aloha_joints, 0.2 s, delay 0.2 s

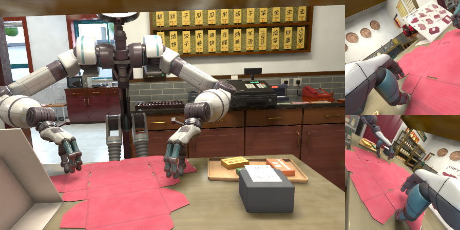R joints 54 60 -52 112 49 -31 16, 693 -210 34, 28 19 -94, 77 55 34, 60, tips 19 17 153, 30 98 155, 6 98 154. L joints 68 45 -59 92 55 -33 8, 830 155 33, 27 -19 -94, -77 54 -33, 56, tips 18 -21 153, 30 -98 155, 6 -98 154. Torso joints 498. Base. Camera 1620 1 386, -96 18 -19, 19 98 -4
[1.190, 0.787, -1.033, 1.600, 0.963, -0.573, 0.132, 0.47, 0.018, -0.021, 0.153, 0.030, -0.098, 0.155, 0.006, -0.098, 0.154, 0.937, 1.045, -0.902, 1.948, 0.847, -0.542, 0.271, 0.51, 0.019, 0.017, 0.153, 0.030, 0.098, 0.155, 0.006, 0.098, 0.154, 0.498, 0.000, 0.000, 0.000]

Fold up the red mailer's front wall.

[1.182, 0.798, -1.031, 1.602, 0.975, -0.558, 0.123, 0.53, 0.024, -0.015, 0.154, 0.030, -0.098, 0.155, 0.006, -0.098, 0.154, 0.875, 1.033, -0.865, 2.010, 0.740, -0.562, 0.351, 0.50, 0.023, 0.018, 0.154, 0.030, 0.099, 0.155, 0.006, 0.098, 0.154, 0.497, 0.000, 0.000, 0.000]
